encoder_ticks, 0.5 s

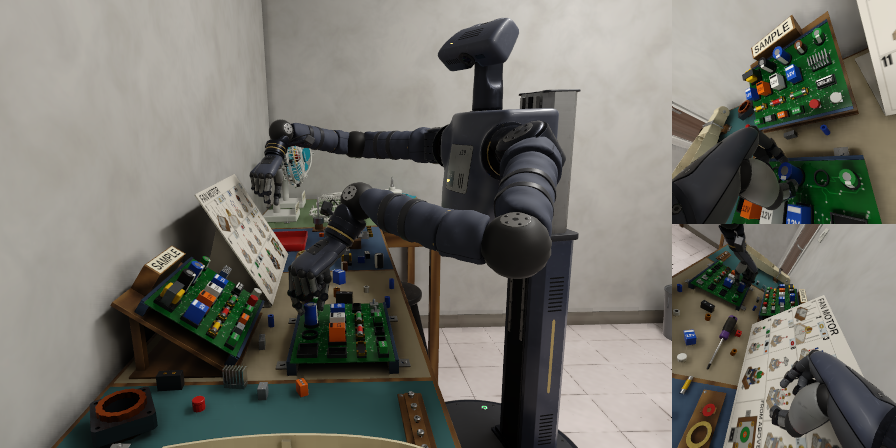R joints 89 54 -79 90 105 -66 -26, 580 -219 192, 0 0 -100, 50 87 0, 16, tips 15 25 124, 15 68 125, 6 44 74, -10 40 66, -21 39 60. L joints 56 54 -63 119 35 -89 77, 524 251 64, 1 0 -100, -94 -34 -1, 13, tips 16 -28 124, 15 -66 126, 6 -45 63, -10 -43 56, -22 -42 51. Torso joints 633. Base. Camera 594 1064 401, -15 -97 -21, -99 16 -3
3061,2661,1146,3069,3243,1296,1751,16,15,25,124,15,68,125,6,44,74,-10,40,66,-21,39,60,2680,2668,1330,3406,2451,1031,2922,13,16,-28,124,15,-66,126,6,-45,63,-10,-43,56,-22,-42,51,633,0,0,2048

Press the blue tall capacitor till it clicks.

3061,2661,1146,3069,3243,1296,1751,16,16,25,124,15,68,125,6,44,74,-10,40,66,-21,39,60,2680,2668,1330,3406,2451,1031,2922,17,15,-24,125,15,-69,126,6,-43,71,-10,-42,61,-22,-41,54,633,0,0,2048
